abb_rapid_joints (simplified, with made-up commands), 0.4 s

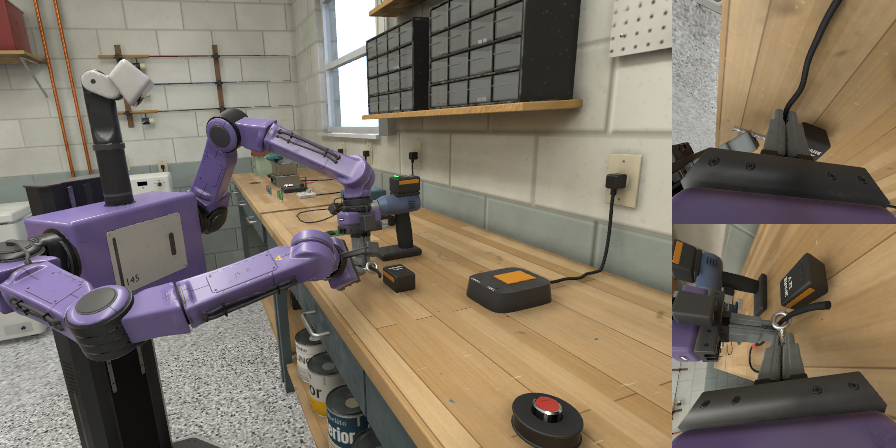R joints 80 10 107 65 102 60 -7, 584 163 59, 1 89 -45, 53 -39 -75, 6. L joints 149 -11 -12 88 48 -72 -31, 571 227 53, 11 -14 -98, 55 83 -6, 6. Torso joints 629. Camera 937 -610 383, -44 86 -25, 89 44 -6
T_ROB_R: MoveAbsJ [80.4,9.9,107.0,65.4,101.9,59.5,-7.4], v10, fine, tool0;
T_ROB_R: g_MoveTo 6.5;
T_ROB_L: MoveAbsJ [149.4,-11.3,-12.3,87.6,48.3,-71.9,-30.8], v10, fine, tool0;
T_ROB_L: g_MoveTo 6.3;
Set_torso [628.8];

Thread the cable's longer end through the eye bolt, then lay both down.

T_ROB_R: MoveAbsJ [85.6,1.1,102.9,50.1,100.6,72.3,-29.7], v200, fine, tool0;
T_ROB_R: g_MoveTo 0.0;
T_ROB_L: MoveAbsJ [147.2,-11.9,-13.2,88.4,47.4,-69.2,-30.6], v60, fine, tool0;
T_ROB_L: g_MoveTo 0.3;
